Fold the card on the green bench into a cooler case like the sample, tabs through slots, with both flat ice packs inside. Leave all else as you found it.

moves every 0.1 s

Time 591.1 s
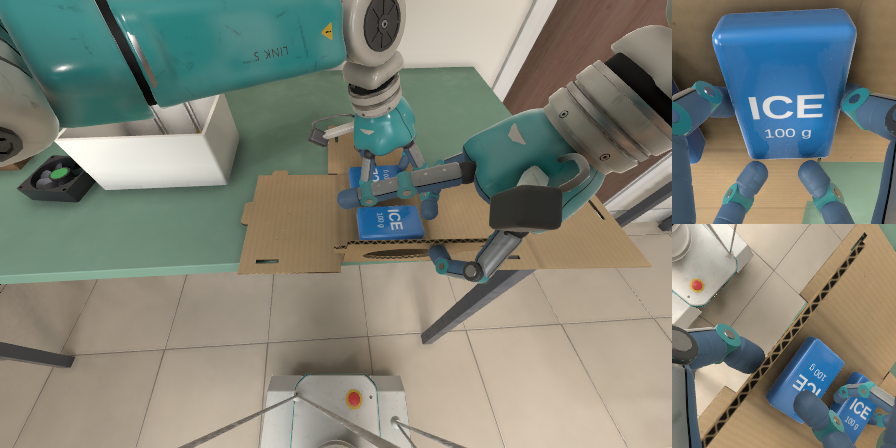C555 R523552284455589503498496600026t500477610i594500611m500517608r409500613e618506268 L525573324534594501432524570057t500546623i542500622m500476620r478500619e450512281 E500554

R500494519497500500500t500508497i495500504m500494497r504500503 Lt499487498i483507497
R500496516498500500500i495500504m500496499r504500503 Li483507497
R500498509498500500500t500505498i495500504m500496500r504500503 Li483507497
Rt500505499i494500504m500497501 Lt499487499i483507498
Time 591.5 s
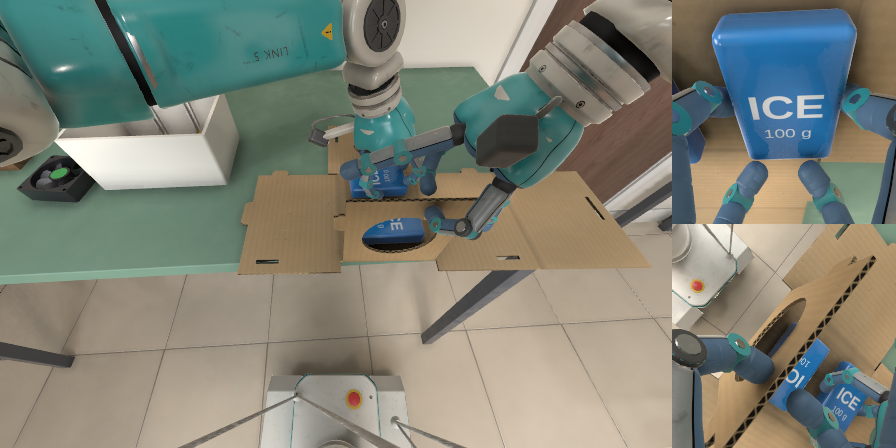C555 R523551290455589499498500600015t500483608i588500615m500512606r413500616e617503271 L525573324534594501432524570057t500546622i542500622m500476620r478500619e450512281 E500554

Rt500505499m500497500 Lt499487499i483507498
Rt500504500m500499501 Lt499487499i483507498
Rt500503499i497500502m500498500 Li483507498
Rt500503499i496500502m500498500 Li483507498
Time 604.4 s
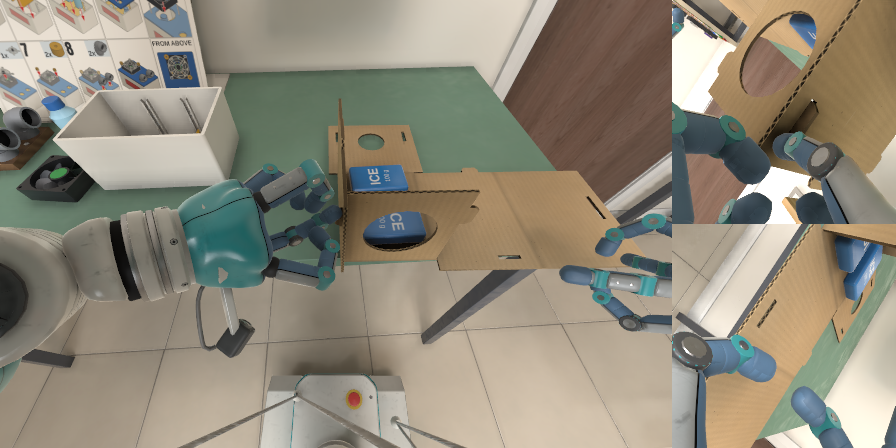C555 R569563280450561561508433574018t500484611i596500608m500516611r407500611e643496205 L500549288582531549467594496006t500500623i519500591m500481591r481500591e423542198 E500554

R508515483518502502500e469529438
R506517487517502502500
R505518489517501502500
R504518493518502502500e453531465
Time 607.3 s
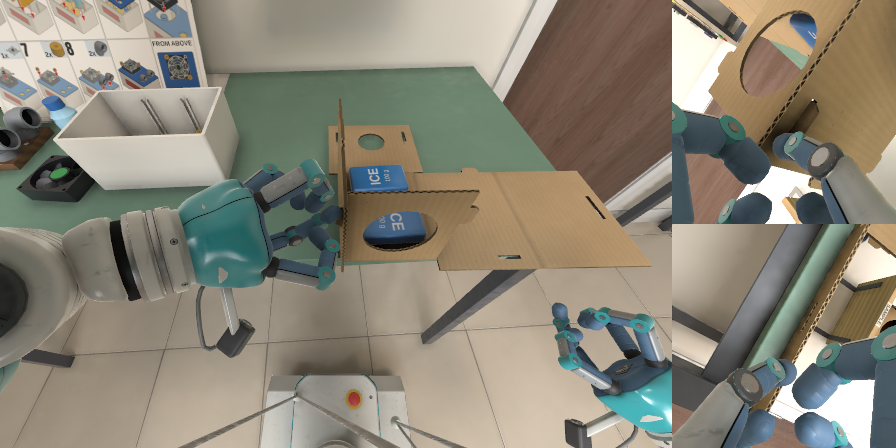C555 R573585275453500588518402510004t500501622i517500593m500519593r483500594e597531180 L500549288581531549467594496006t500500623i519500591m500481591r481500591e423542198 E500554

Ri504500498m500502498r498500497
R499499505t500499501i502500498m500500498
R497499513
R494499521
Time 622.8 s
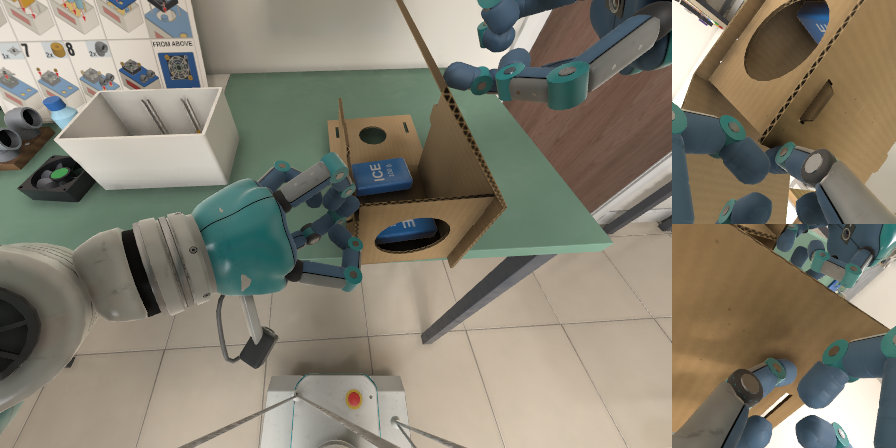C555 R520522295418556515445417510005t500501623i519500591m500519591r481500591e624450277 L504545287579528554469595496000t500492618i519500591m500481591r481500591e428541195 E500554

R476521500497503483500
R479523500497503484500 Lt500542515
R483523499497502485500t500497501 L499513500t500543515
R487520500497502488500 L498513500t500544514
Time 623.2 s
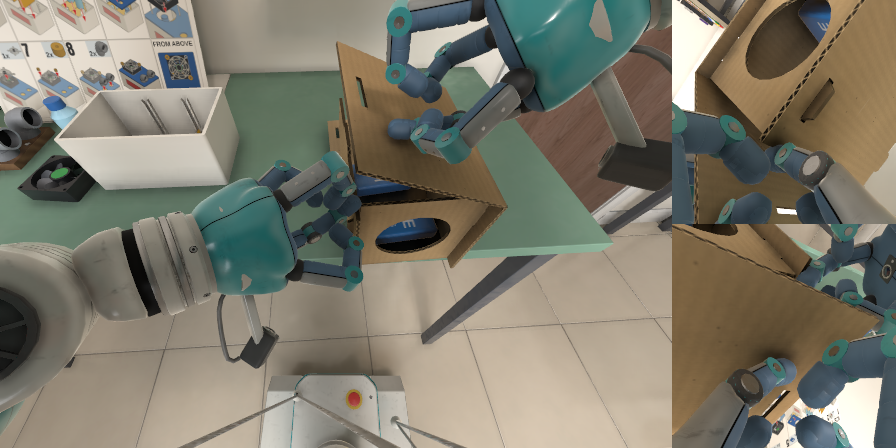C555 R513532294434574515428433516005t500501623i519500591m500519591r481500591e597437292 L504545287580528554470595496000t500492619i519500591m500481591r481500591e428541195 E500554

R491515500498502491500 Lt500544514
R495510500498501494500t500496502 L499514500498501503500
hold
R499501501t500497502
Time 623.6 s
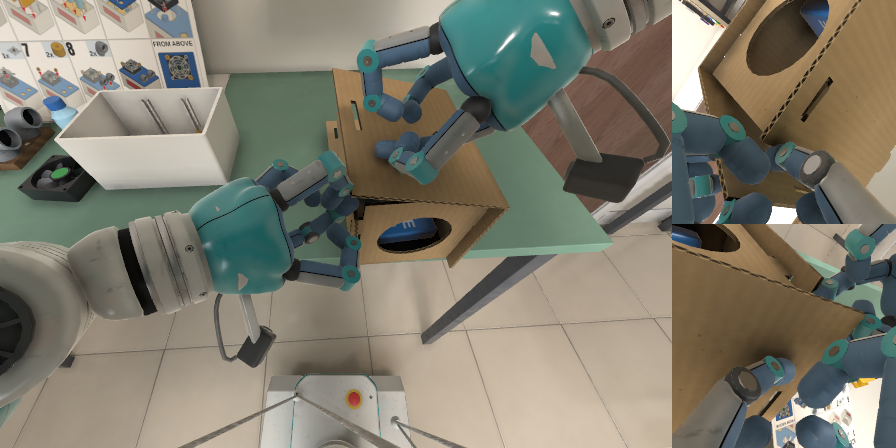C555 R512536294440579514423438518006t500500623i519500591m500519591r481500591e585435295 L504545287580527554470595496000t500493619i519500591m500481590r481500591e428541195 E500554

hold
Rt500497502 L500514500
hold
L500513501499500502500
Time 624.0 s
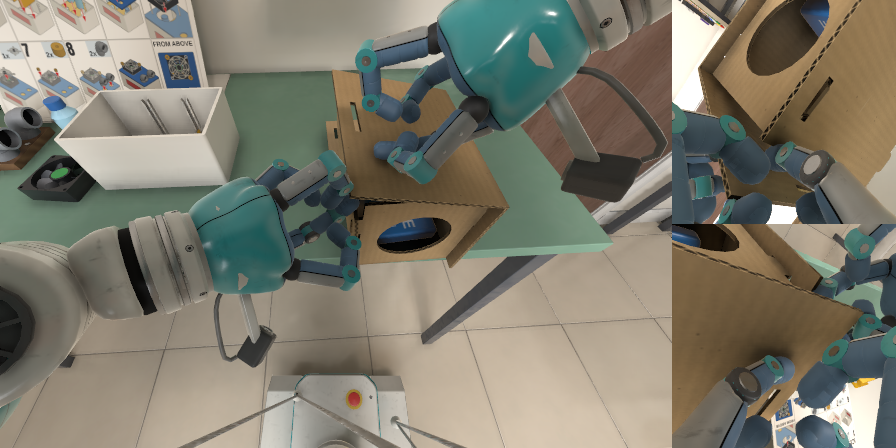C555 R511536294440579514423438518006t500499623i519500591m500519591r481500591e585435295 L504545287580527554470595497000t500493619i519500591m500481590r481500591e428541195 E500554

L501511503500500500500
L502510504501499498500
Rt500499501 L503510504502499497500
L503510504502499497500
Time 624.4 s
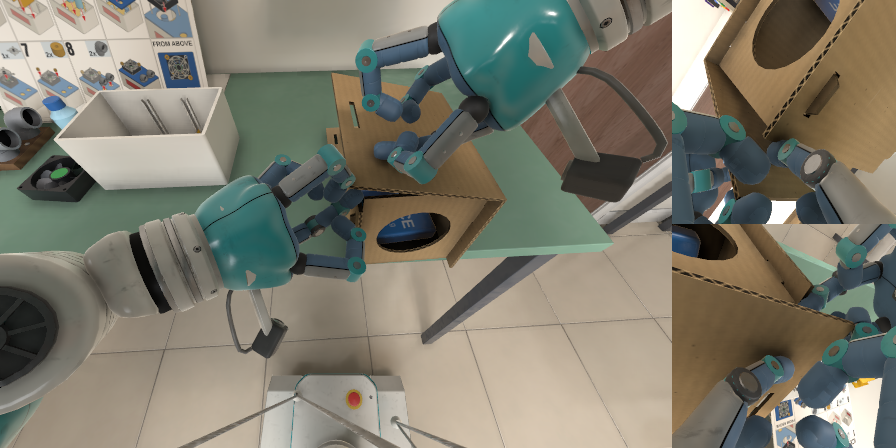C555 R511536294440579514423438518007t500499624i519500591m500519591r481500591e585435295 L505544289581520556476597500001t500495621i519500591m500481590r481500591e426542196 E500554

L503511503501499498500
L503512502501499500500
L503511502t500540511
Lt500539511m500500501
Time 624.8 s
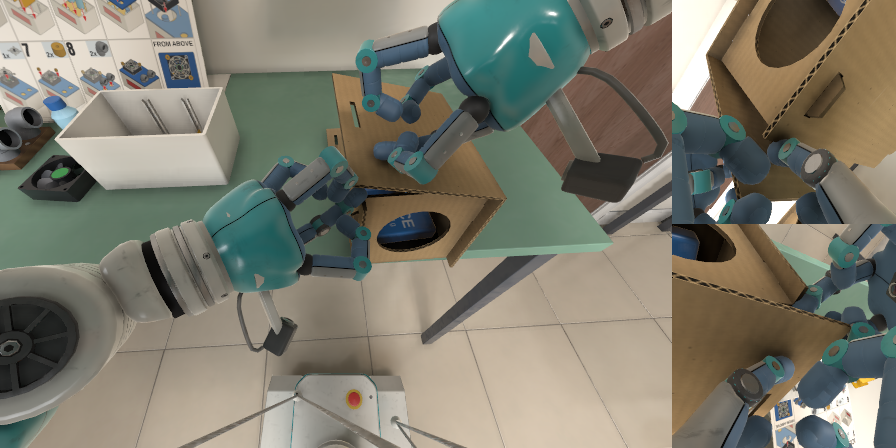C555 R511536294440579514423438518006t500499624i519500591m500519591r481500591e586435295 L506544289581515557480598503002t500496621i519500591m500481590r481500591e425542197 E500554

L501511502498501502500
Lt500537512
Rt500499500 L500512502t500537512
hold
Rt500499500 Lt500535511
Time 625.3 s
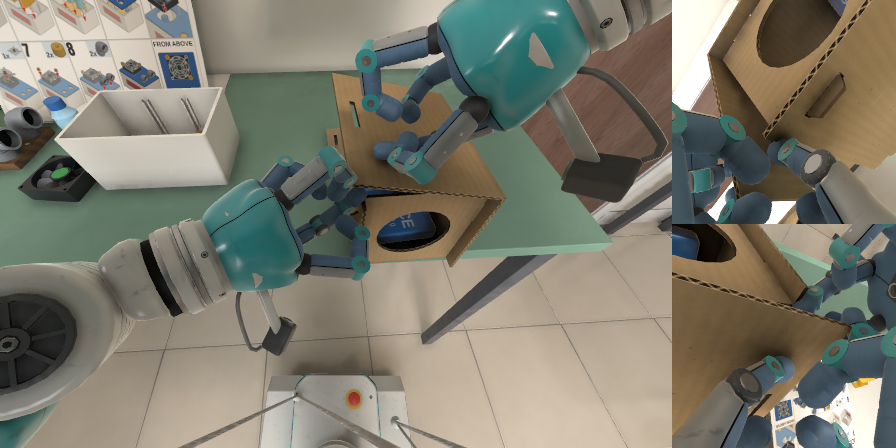C555 R511536294440579514423438518006t500499624i519500591m500519591r481500591e585435295 L506544289581515557480598503002t500496622i519500591m500480591r481500591e424542197 E500554

Rt500501500
L500509502
L501502500t500535511
L501497500
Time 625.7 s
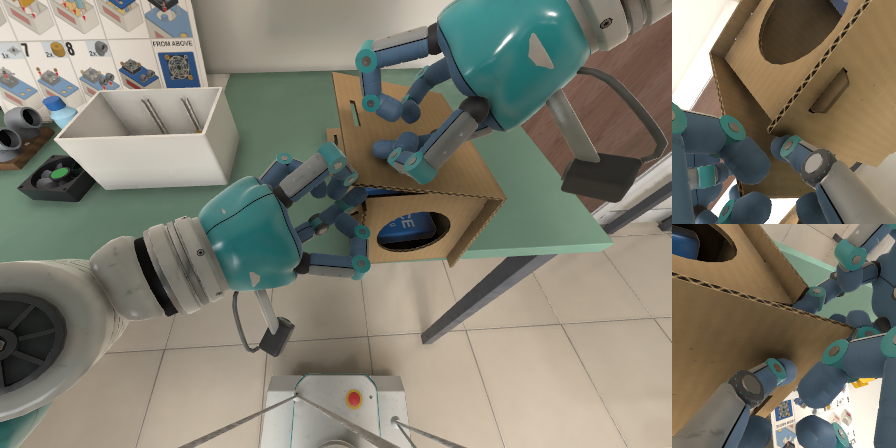C555 R511536294440579514423438518005t500501623i519500591m500519591r481500591e585435295 L506542289581516557480598502007t500501624i519500591m500480591r481500591e425542196 E500554

Rt500499500 L501495500t500533509
Rt500498500 L500496501t500531507
L499500501
L495503501t500523505
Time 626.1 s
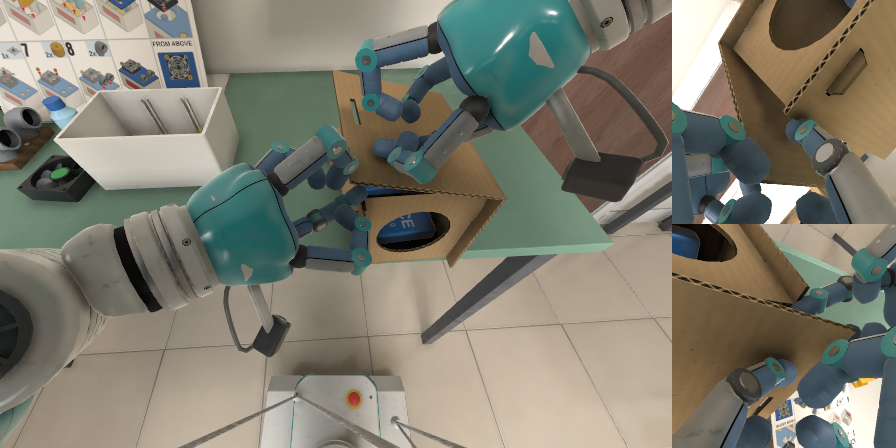C555 R511536294440579514423438518004t500501622i519500591m500519591r481500591e585435295 L505540288581516556479598502018t500512628i519500591m500480591r481500591e427541195 E500554

Rt500497502 L487505500t500520504
L482509498499500503500t500518504e482498497
L487517497496500506500t500516503e491498496
L498521497494500509500t500515504e506499495
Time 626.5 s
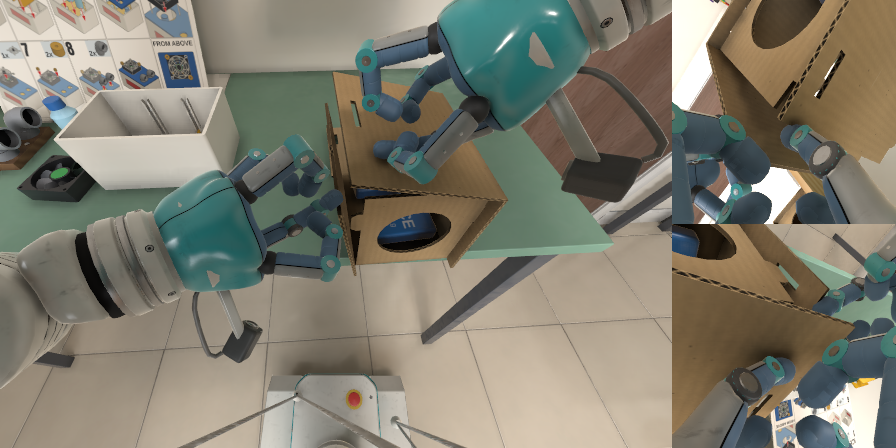C555 R511536294440579514423438518006t500500623i519500591m500519591r481500591e586435295 L500542287580521556475597499010t500504625i519500591m500480591r481500591e423541194 E500554

L508521496494500509500t500517505
L512518497494500507500t500519507
L510514499t500522508
L507512500t500527510
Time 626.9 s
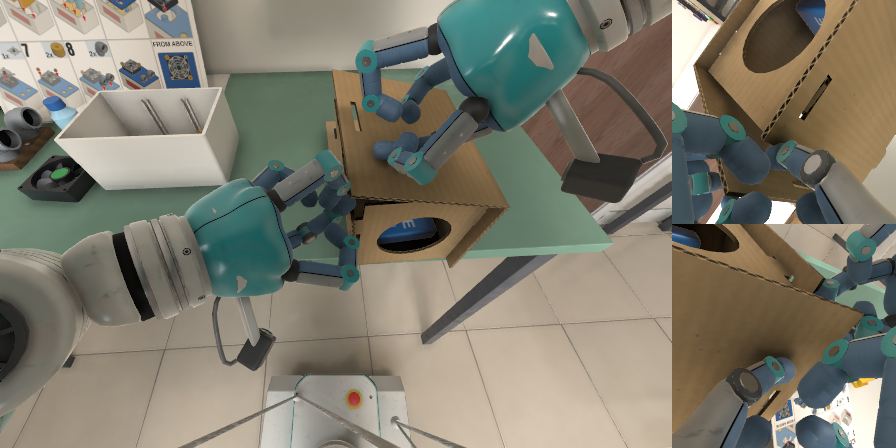C555 R511536294440579514423438518006t500500623i519500591m500519591r481500591e585435295 L503545287578528556469595495000t500493619i519500591m500480591r481500591e430541193 E500554

L504510499498501503500
L502509499t500528513
Lt500531513
Lt500533514
L500509500499500500500t500534514
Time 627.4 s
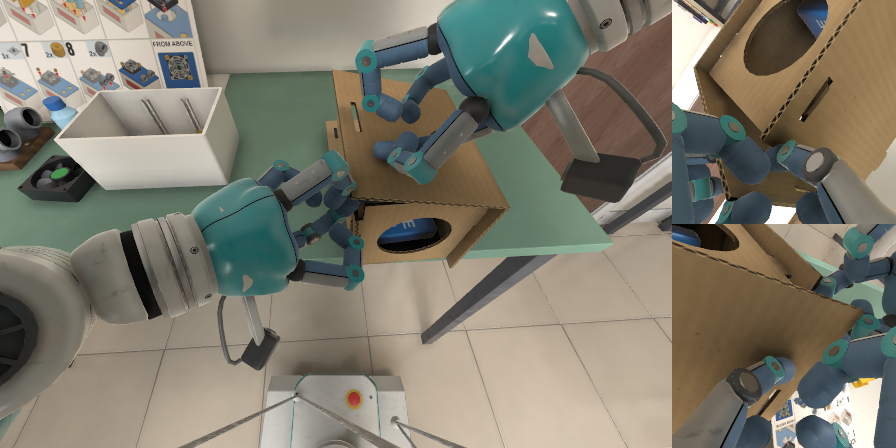C555 R511536294440579514423438518006t500500623i519500591m500519591r481500591e585435295 L504545287578529556469595495000t500493618i519500591m500480591r481500591e431541193 E500554

L500507502500500494500t500535514
L500507504500501489500t500533513
L501508505500501486500t500532511e470503517
L501508504500500486500e466502521
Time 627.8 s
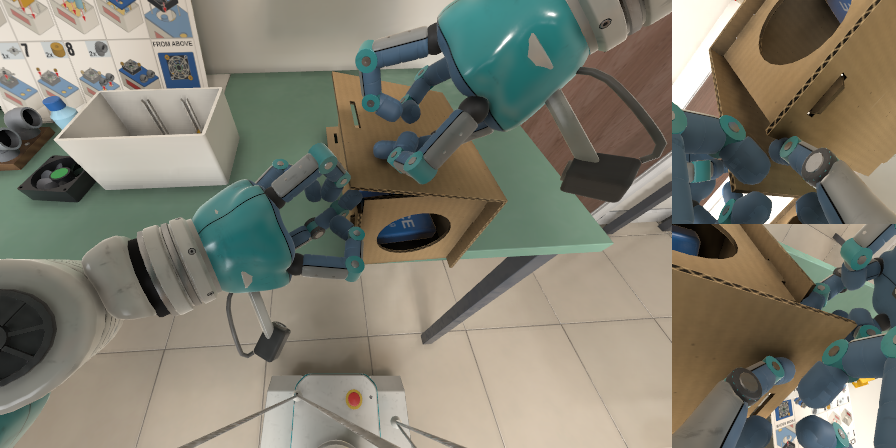C555 R511536294440579514423438518006t500500623i519500591m500519591r481500591e585435295 L505544288582513555486599497003t500497622i519500591m500480591r481500591e423542197 E500554

L500509503500500488500e467501523
L500508502500500490500t500530510e472499522
L499510502499500491500t500530510e482499516
L499511502499500491500e502501501
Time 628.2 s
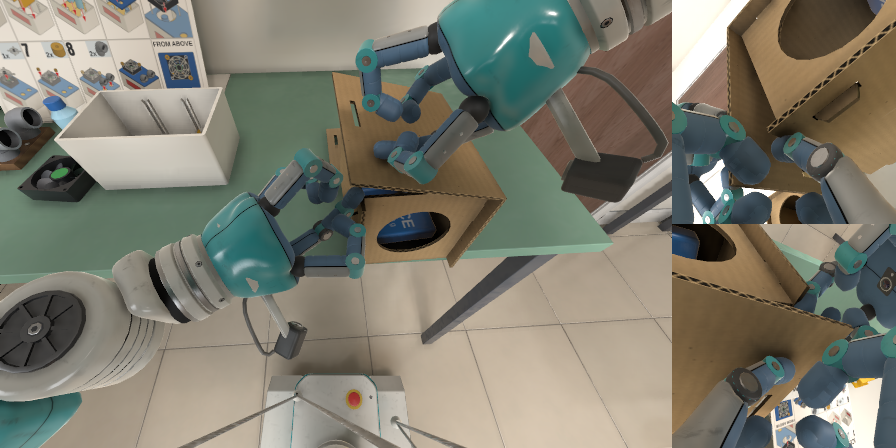C555 R511536294440579514423438518006t500500623i519500591m500519591r481500591e585435295 L505544289584498555503600498005t500499622i519500591m500480591r481500591e412542205 E500554

L499511502499499490500e522502486
L499510502500499488500e535502480
L498511502501499485500
L498511502500499488500
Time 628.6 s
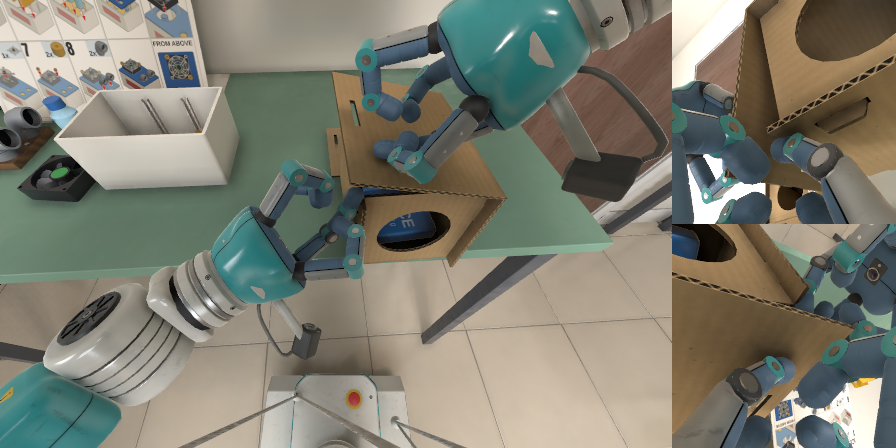C555 R511536294440579514423438518006t500500623i519500591m500519591r481500591e585435295 L505544289581478554526597500005t500499622i519500591m500480591r481500591e425542199 E500554

Rt500499501 L497510502499499495500
hold
Lt500529510
hold
Lt500528510
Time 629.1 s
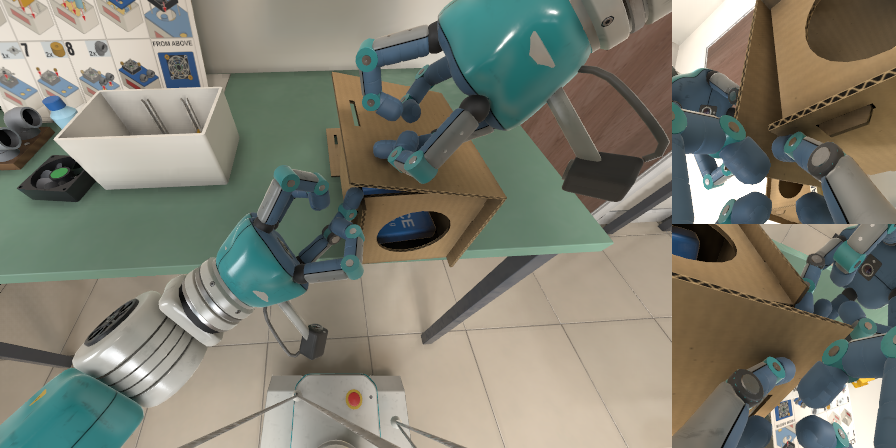C555 R511536294440579514423438518006t500500624i519500591m500519591r481500591e585435295 L505544289580473554532595501006t500500622i519500591m500480591r481500591e429542198 E500554

hold
L498509502498499501500
L497507502499499498500
L496506502499499495500
L496506502499499494500
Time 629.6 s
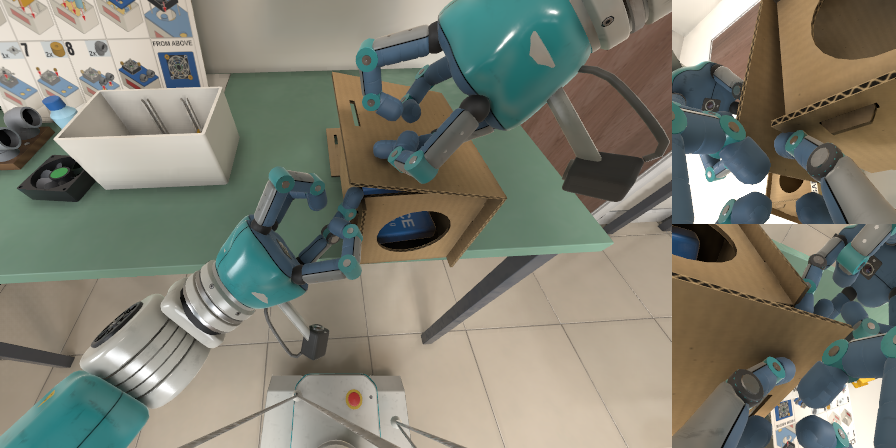C555 R511536294440579514423438518006t500500624i519500591m500519591r481500591e585435295 L504543289578468554537593501008t500502624i519500591m500480591r481500591e431542197 E500554

L497507501499499493500
L498507501499499493500
L498508502499499495500t500523507
Rt500499500 L499509502499499498500t500522507
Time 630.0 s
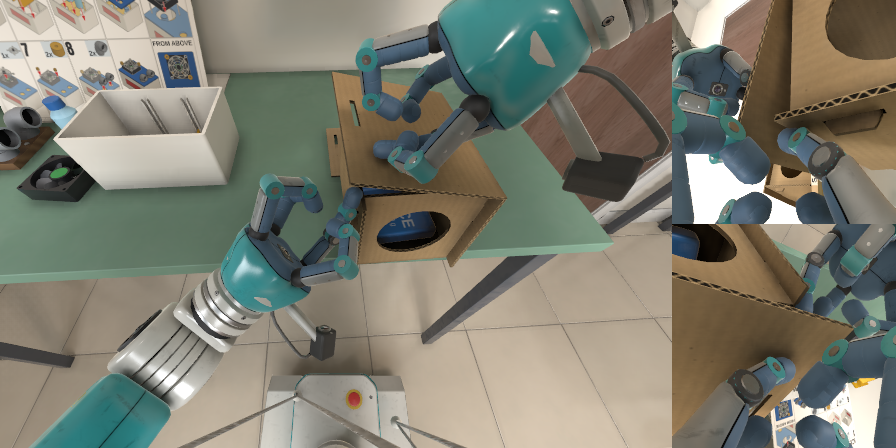C555 R511536294440579514423438518006t500500624i519500591m500519591r481500591e585435295 L504543289574459554547588501010t500504625i519500591m500480591r481500591e435542198 E500554

L499509501
L500502500t500510502
L500501499t500503500
Lt500501500
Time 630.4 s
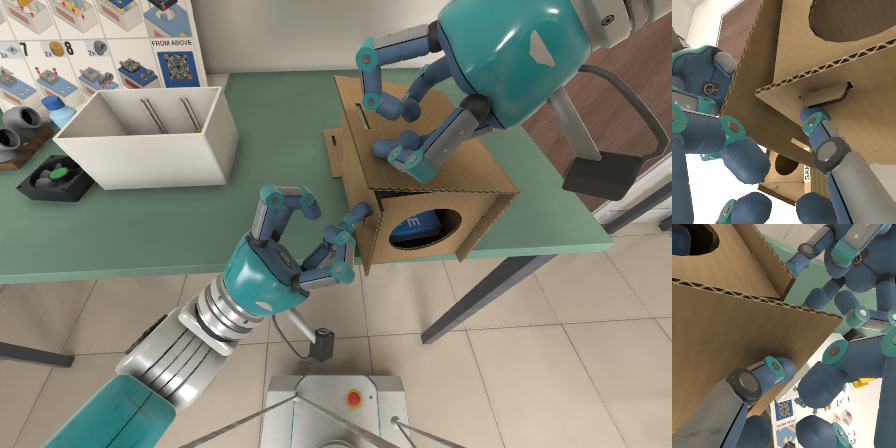C555 R511536294440579514423438518006t500500623i519500591m500519591r481500591e585435294 L503546289573459555548588501030t500524632i519500591m500480591r481500591e436542198 E500554

Lt500495499
L501499500t500494499
Lt500488497
L500499499500500502500t500485495
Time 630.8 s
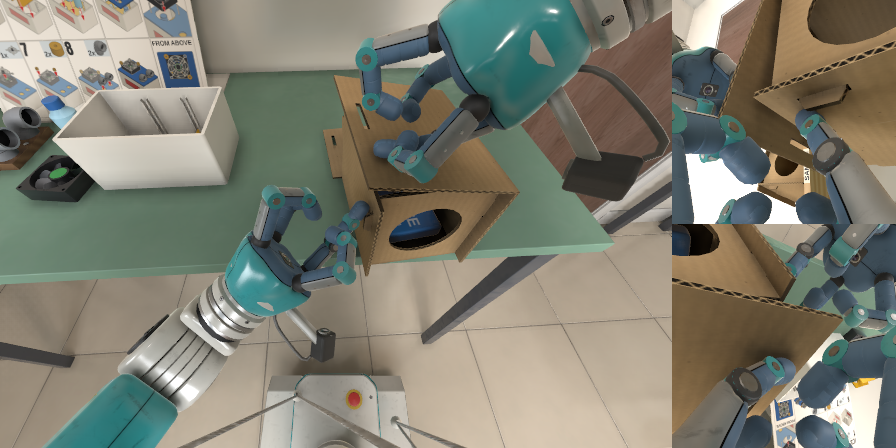C555 R511536294440579514423438518006t500500623i519500591m500519591r481500591e585435294 L503546289573460555548588501024t500518631i519500591m500480591r481500591e436542198 E500554

L500499499500500505500t500486495
L500499498500499509500t500490496
L499499498499498513500t500493496
L500498497499498515500t500495497
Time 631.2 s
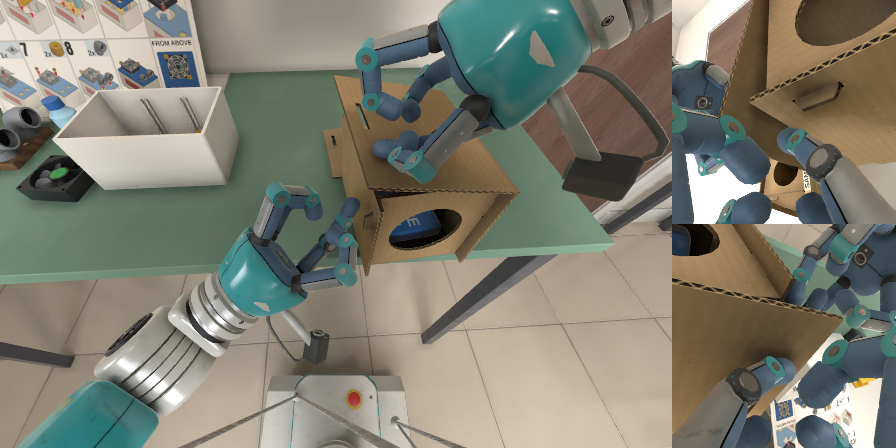C555 R511536294440579514423438518006t500500623i519500591m500519591r481500591e585435294 L504547288577470556536593501009t500503625i519500591m500480591r481500591e431542196 E500554

Rt500498501 L500498497499499517500
L500498498499499518500e468499506
L500498499499498518500
L504495499500498516500e441496546
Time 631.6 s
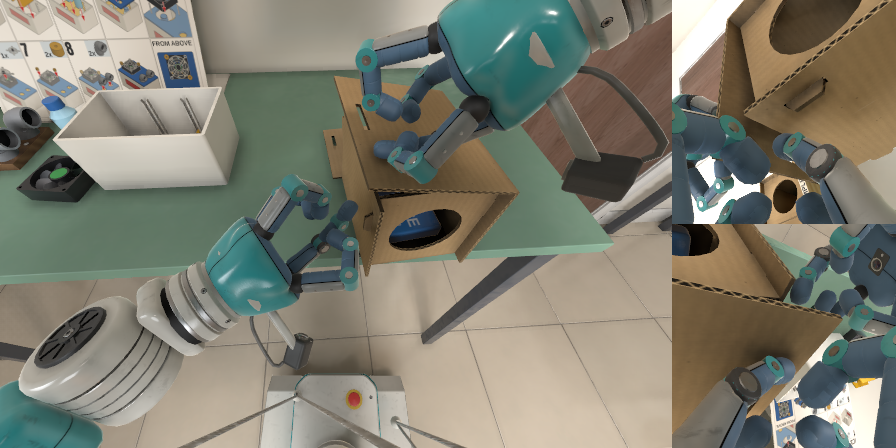C555 R511536294440579514423438518006t500500623i519500591m500519591r481500591e585435294 L504547288581492558510600500006t500500623i519500591m500480591r481500591e417541199 E500554

L502495500500498513500e428487579
L496498501500498510500e443479582
Rt500499501 L495500501499497511500
L498500499499497513500
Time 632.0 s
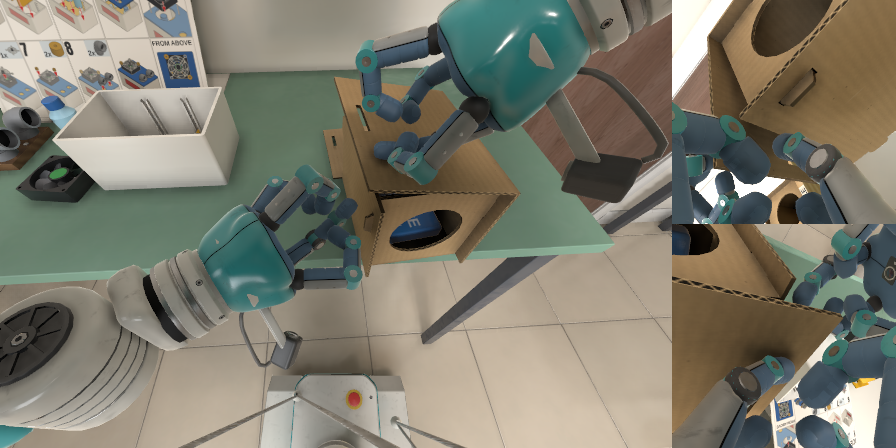C555 R511536294440579514423438518006t500500623i519500591m500519591r481500591e585435294 L504546287579506561492600500006t500500623i519500591m500480591r481500591e393534231 E500554

L500501498499499514500
L500500499499499511500
L500499499499499507500
hold
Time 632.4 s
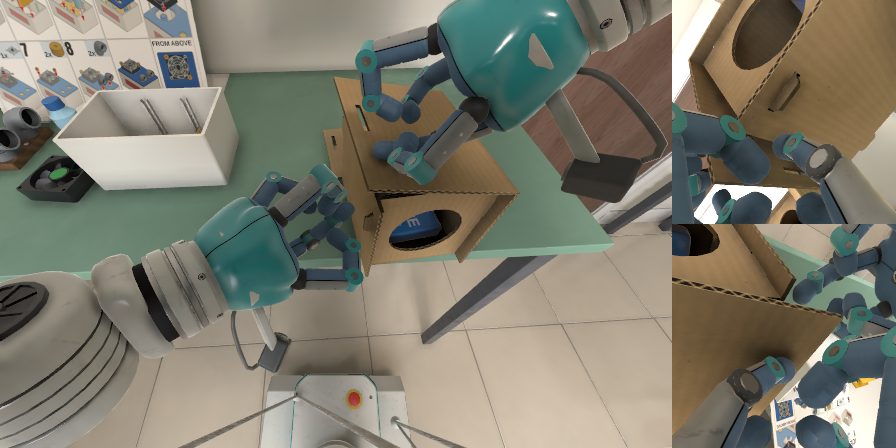C555 R511536294440579514423438518006t500500623i519500591m500519591r481500591e585435294 L504547286576520562476597498006t500500623i519500591m500480591r481500591e391529243 E500554

L500499499500500501500
hold
hold
L505499500
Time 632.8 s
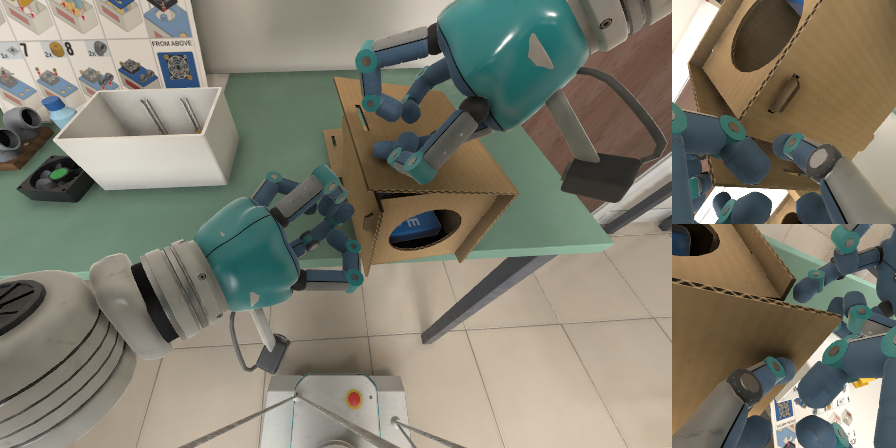C555 R511536294440579514423438518006t500500623i519500591m500519591r481500591e585435294 L504547286576521562475597498006t500500623i519500591m500480591r481500591e391529244 E500554

L510499500
R500503500 L510499500
R499507500 L507500500
R499508500
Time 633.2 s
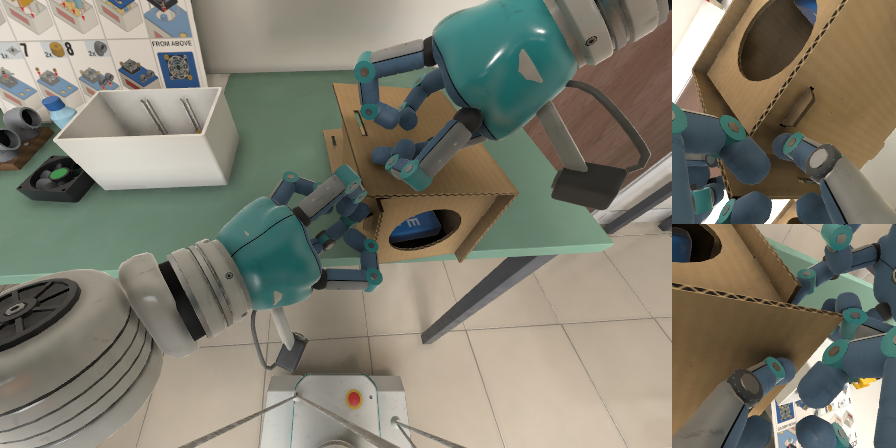C555 R511538294440579514423438518005t500500623i519500591m500519591r481500591e585437295 L508547287576521562475597498006t500500623i519500591m500480591r481500591e395531245 E500554

R501506500 L501499500
R503505500
R505504501
R506503501e501502500
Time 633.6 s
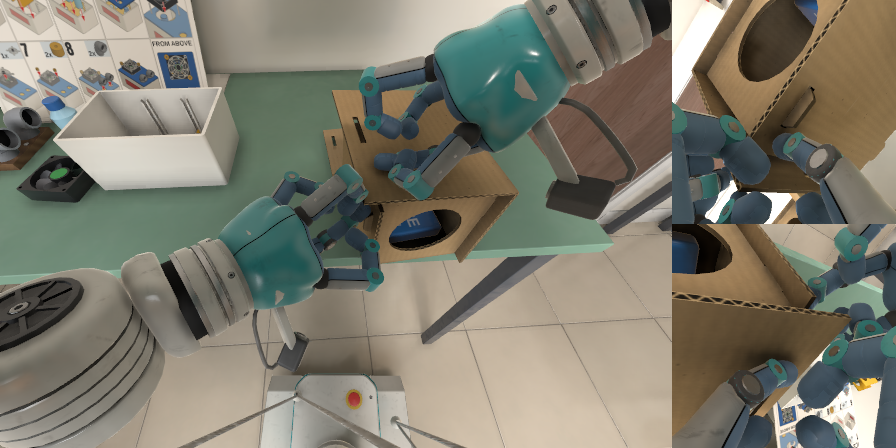C555 R512541295440579514424438518003t500503622i519500591m500519591r481500591e586439296 L508547287576521562475597498006t500500623i519500591m500480591r481500591e395531245 E500554

R506504500e501502500
R505504500t500495503e503505500
R505504500e504506500
R504504501e503505501
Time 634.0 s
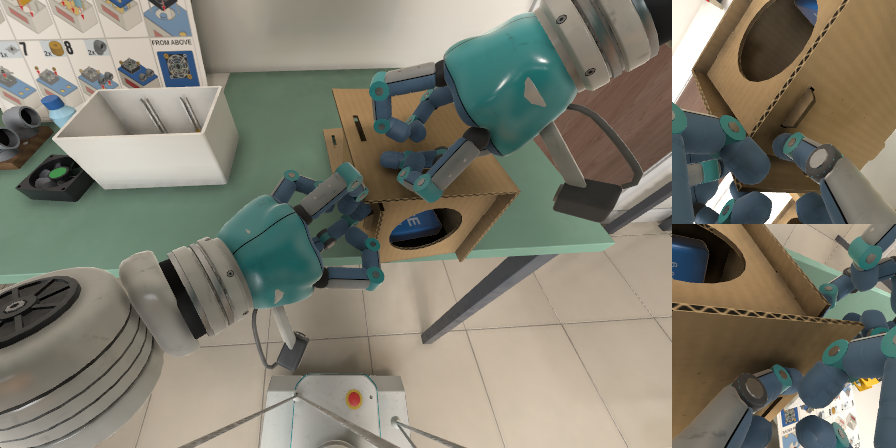C555 R514541295440578514424438518000t500507619i519500591m500519591r481500591e588440295 L508547287576521562475597498006t500500623i519500591m500480591r481500591e395531245 E500554

R503504500t500488506
R502503500t500486507
Rt500485508
R501501500t500487507
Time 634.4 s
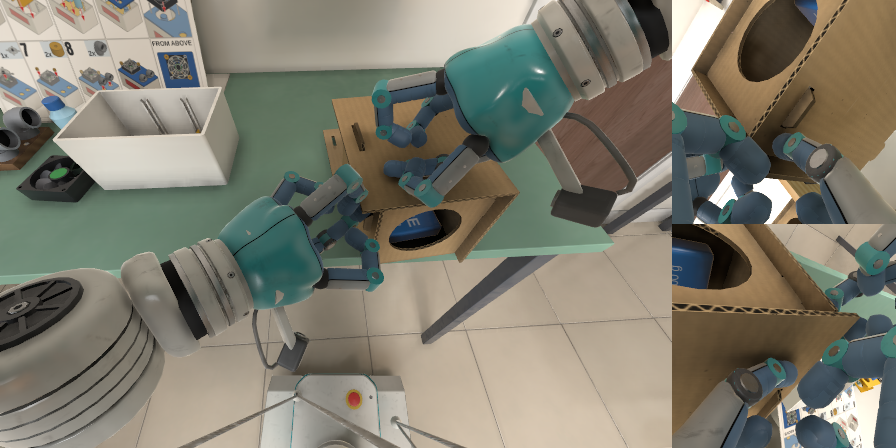C555 R515543295440579514424438518004t500502622i519500591m500519591r481500591e588441296 L508547287576521562475597498006t500500623i519500591m500480591r481500591e395531245 E500554

Rt500489506
R501499500 L498499499
R502492500t500490505 L491500498
R502486500500499499500 L482501500500501501500
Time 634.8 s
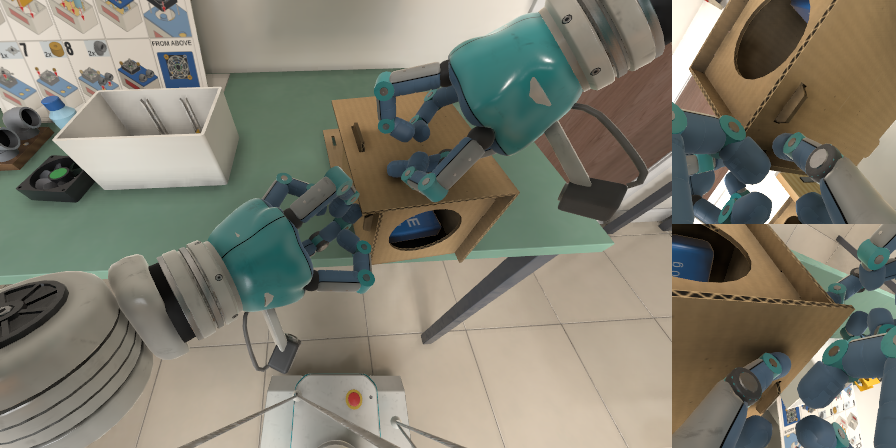C555 R515541295440579514423438518012t500494627i519500591m500519591r481500591e588440295 L505548286576521562475597498006t500500623i519500591m500480591r481500591e393530244 E500554

R505486500500495497500t500493503 L478502511498504505500
R509490500500491496500t500505497 L479502526497506508500
R510496501499489496500t500508496 L483501538496508511500e485455555
R509500501499490497500t500509496 L486501544495510513500e492445563
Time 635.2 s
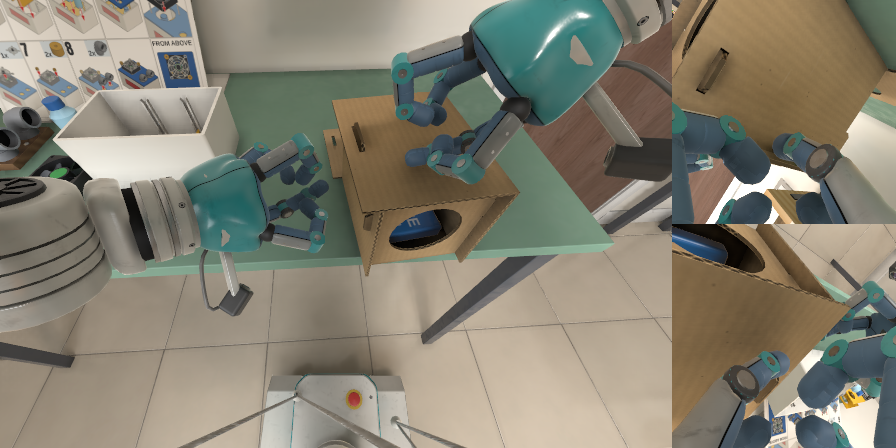C555 R519538295443582505418443508009t500497625i519500591m500519591r481500591e589433293 L497550298578534552462592497006t500500623i519500591m500480591r481500591e385517258 E500554

R506504501500494498500 L488502548495510513500e501442559
R503508500500497499500t500502499 L489503549495509513500
R501511499 L492504550495508512500
R500510499 L495506552495508511500
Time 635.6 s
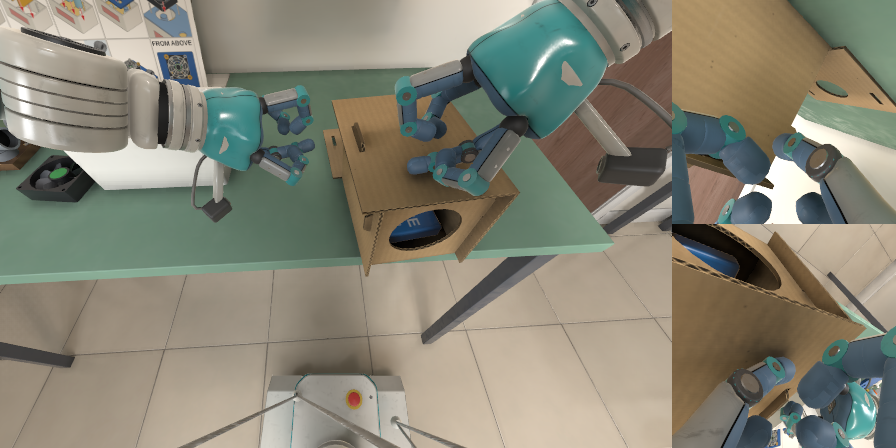C555 R520542295444583503417444505006t500500623i519500591m500519591r481500591e589436294 L493554320576553537444583497006t500500623i519500591m500480591r481500591e388493281 E500554

R500506499 L497508552496507509500
L498508550497506508500
L499508546497506508500
Rt500496502 L499506542498505507500
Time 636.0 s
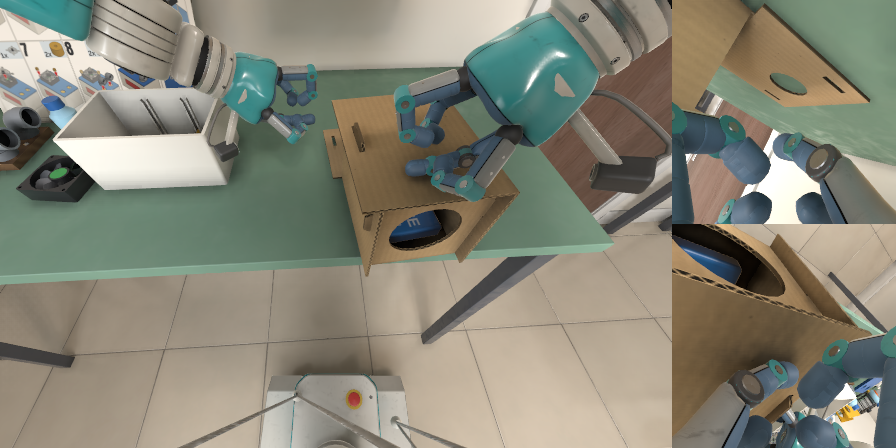C555 R520543295444583503417444504003t500503622i519500591m500519591r481500591e589437294 L492558339573563528435576499006t500500623i519500591m500480591r481500591e405478294 E500554

L499505531498503505500
Rt500495503 L499503519499502503500
Rt500494503 L500501510500501502500
hold
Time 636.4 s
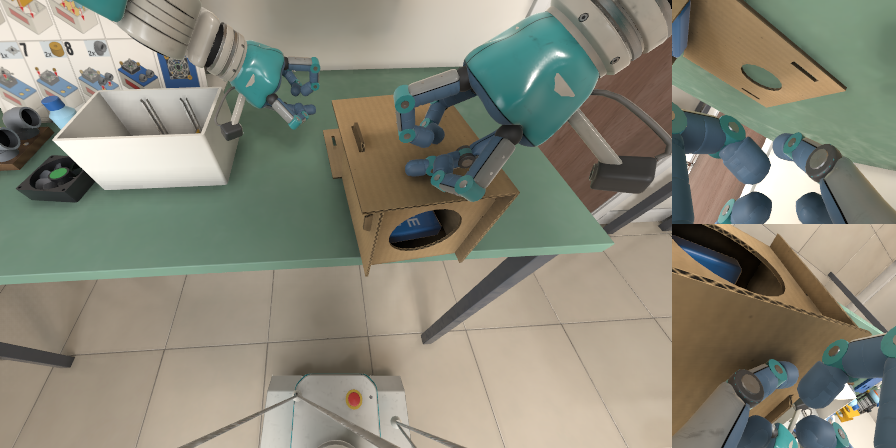C555 R520543295444583503418444504003t500502622i519500591m500519591r481500591e589437294 L491561349570567524431572500006t500500623i519500591m500480591r481500591e415475298 E500554

Rt500494503 L500499499
Rt500493504
hold
Rt500493504
R500502498500500499500t500492504 L500501499
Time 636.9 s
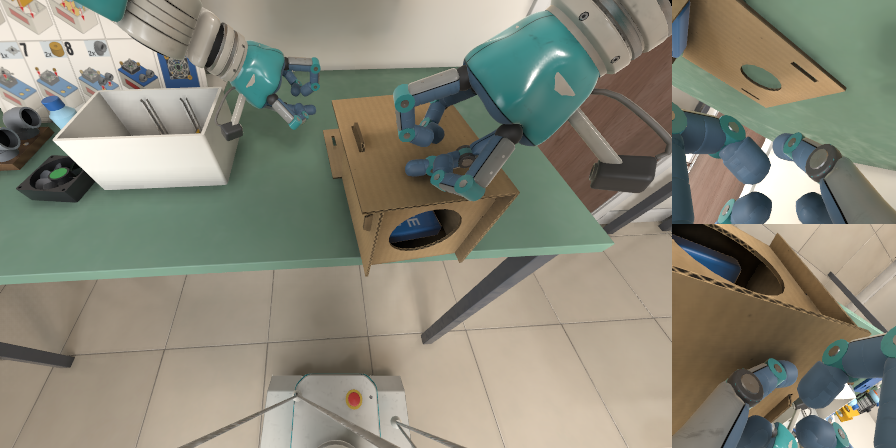C555 R520543295444583503418444504004t500502622i519500591m500519591r481500591e589437294 L491561349570567524431572500006t500500623i519500591m500480591r481500591e415475298 E500554

R501505496 L501505498
R501505493t500491505 L501508498
R500504490 L501508498
R500504488t500488507 L502508498
